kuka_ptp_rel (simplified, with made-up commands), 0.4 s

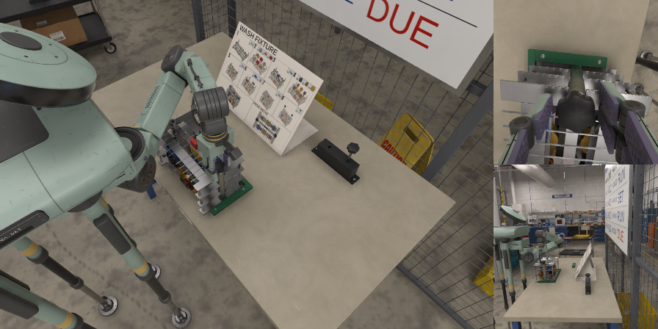R joints -34 102 47 135 -130 -109 152, 425 -146 180, 1 0 -100, -99 -10 -1, 48. Torso joints 611. Base. Camera 133 -619 958, 37 45 -81, 77 -64 0

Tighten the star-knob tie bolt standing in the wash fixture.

PTP_REL {A1 -9.12, A2 9.90, A3 2.71, A4 0.18, A5 -3.63, A6 9.96, A7 -35.97}
